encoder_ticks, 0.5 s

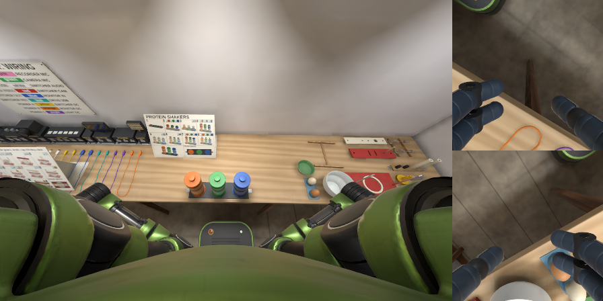R joints 58 -14 126 -34 -89 -126, 193 -520 169, 1 0 -100, 48 88 0, 43, tips 0 -31 145, 12 29 146, -12 30 146. L joints 59 -14 125 -34 -89 -126, 190 519 169, 0 0 -100, -48 88 0, 43, tips 0 31 145, 12 -30 147, -12 -30 146. Torso joints 784. Base. Camera 98 0 924, 51 0 -86, 0 -100 0
2713,1885,3477,1665,1040,616,43,0,-31,145,12,29,146,-12,30,146,2716,1887,3475,1662,1035,611,43,0,31,145,12,-30,147,-12,-30,146,784,0,0,2048

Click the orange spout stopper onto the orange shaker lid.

2711,1884,3476,1664,1042,620,44,0,-30,145,12,30,146,-12,31,146,2716,1887,3475,1662,1035,611,43,0,30,145,12,-30,147,-12,-30,146,784,0,0,2048
